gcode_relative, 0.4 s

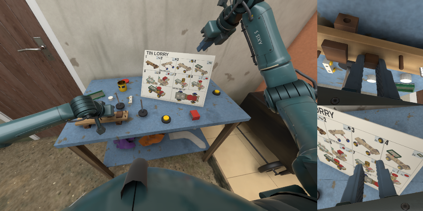R 612 -297 326, 63 13 -77, 21 -98 0, 20. L 518 187 53, 57 -2 -82, 2 100 -1, 19. Base. Head -9 43. Camera 111 -13 468, 72 -11 -69, -16 -99 0

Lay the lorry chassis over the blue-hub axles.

T1 G91 G1 X-30.7 Y33.9 Z-45.8 A-0.6 B1.8 C4.7 S45.9
T2 G91 G1 X1.0 Y-1.7 Z46.5 A-4.5 B1.7 C4.9 S0.0
